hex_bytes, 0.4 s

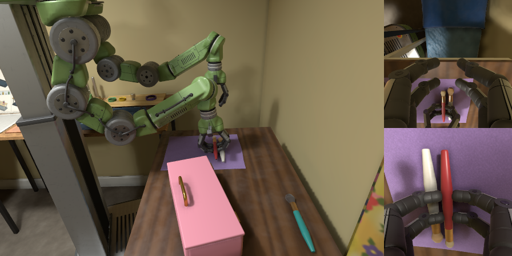R 58 504 757, 14 99 -1, -99 14 6, 11, tips 18 -14 129, 18 13 130, -18 13 129, -18 -13 129. L 81 392 974, 1 100 0, 100 -1 -6, 25, tips 18 21 147, 18 -20 147, -18 -20 147, -18 20 147. Base. Camera 512, -3 47 88, 100 7 0

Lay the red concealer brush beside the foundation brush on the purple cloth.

7FD811831800800800FFF800800800800800800800800800800800800801804802800800800CCF800800800800800800800800800800800800800800800
